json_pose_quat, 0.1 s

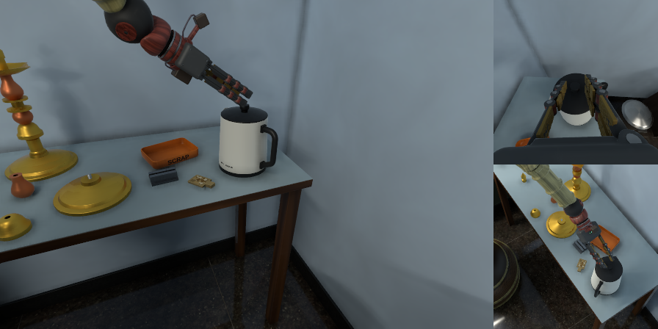R 845 -138 221, 65 -50 -58, -62 -79 -1, 40. Camera 249 -403 396, 80 31 -51, 38 -92 4
{"arm": {"position": [0.845, -0.138, 0.221], "rotation": [0.147, 0.838, -0.292, 0.436], "gripper": 0.040}}

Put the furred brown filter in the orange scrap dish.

{"arm": {"position": [0.821, -0.126, 0.223], "rotation": [0.138, 0.838, -0.343, 0.402], "gripper": 0.058}}
